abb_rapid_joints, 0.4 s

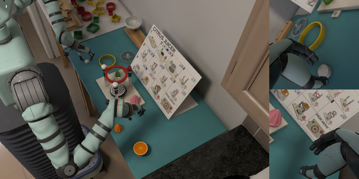R joints -2 41 -1 125 60 -90 44, 389 -320 930, 0 1 -100, 99 10 0, 37, tips 13 14 105, 18 64 105, 4 64 105. L joints 71 62 -123 121 7 -54 127, 352 219 828, 0 0 -100, -94 34 0, 36, tips 12 -15 104, 17 -64 105, 3 -64 105. Torso joints 333. Base. Camera 93 -875 1999, 28 52 -81, 88 -48 -1
T_ROB_R: MoveAbsJ [-1.7,40.7,-1.0,125.1,59.9,-90.2,44.1], vmax, fine, tool0;
T_ROB_R: g_MoveTo 36.7;
T_ROB_R: Set_thumb [12.8,14.5,104.5];
T_ROB_R: Set_index [18.2,64.0,105.3];
T_ROB_R: Set_middle [3.5,63.6,104.7];
T_ROB_L: MoveAbsJ [70.9,61.6,-122.6,120.6,7.4,-54.3,127.0], vmax, fine, tool0;
T_ROB_L: g_MoveTo 36.1;
T_ROB_L: Set_thumb [12.4,-15.0,104.2];
T_ROB_L: Set_index [17.5,-63.6,105.3];
T_ROB_L: Set_middle [2.9,-63.8,104.7];
Set_torso [332.7];
Set_base [0.0,0.0,0.0];

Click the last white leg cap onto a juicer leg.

T_ROB_R: MoveAbsJ [-1.6,40.8,-1.0,125.1,60.0,-90.3,44.2], vmax, fine, tool0;
T_ROB_R: g_MoveTo 37.0;
T_ROB_R: Set_thumb [13.0,15.0,104.0];
T_ROB_R: Set_index [18.3,64.0,105.4];
T_ROB_R: Set_middle [3.1,63.4,104.6];
T_ROB_L: MoveAbsJ [69.1,59.6,-122.9,117.8,5.2,-54.0,128.9], vmax, fine, tool0;
T_ROB_L: g_MoveTo 36.3;
T_ROB_L: Set_thumb [12.1,-15.0,104.2];
T_ROB_L: Set_index [17.5,-63.5,105.3];
T_ROB_L: Set_middle [3.0,-63.5,104.6];
